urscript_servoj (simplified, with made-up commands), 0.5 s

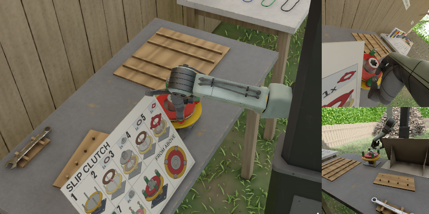R joints -103 6 98 -38 -100 80, 98 461 143, 0 0 -100, 97 25 0, 14, tips 22 32 129, 23 79 131, 8 53 79, -13 50 71. Torso joints 833. Base. Camera -866 82 1149, 66 31 -69, 37 -93 -6
servoj([-1.7989, 0.1040, 1.7116, -0.6551, -1.7446, 1.4036])
rq_move(223)
set_thumb([0.022, 0.032, 0.129])
set_index([0.023, 0.079, 0.131])
set_middle([0.008, 0.053, 0.079])
set_ring([-0.013, 0.050, 0.071])
set_torso([0.833])
set_base([0.000, 0.000, 0.0000])

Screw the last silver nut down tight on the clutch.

servoj([-1.7100, -0.0299, 1.8662, -0.4944, -1.4235, 0.8716])
rq_move(228)
set_thumb([0.022, 0.034, 0.129])
set_index([0.023, 0.078, 0.131])
set_middle([0.008, 0.053, 0.089])
set_ring([-0.013, 0.048, 0.079])
